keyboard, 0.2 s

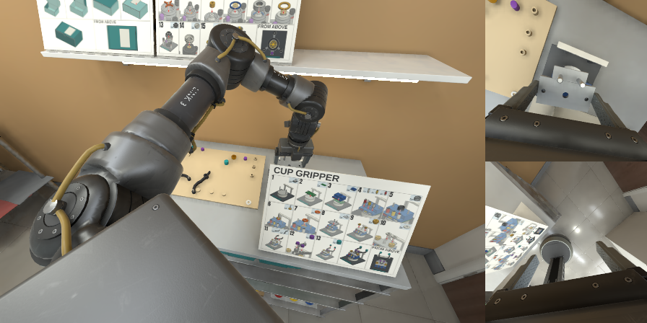R 538 262 66, 0 100 0, 72 0 -69, 110. L 183 493 496, 0 99 14, 100 0 -2, 99. Base. Head 44 44. Camera 638, 0 70 72, 100 0 0

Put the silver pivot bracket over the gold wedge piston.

L> d6 f2 e5 x10
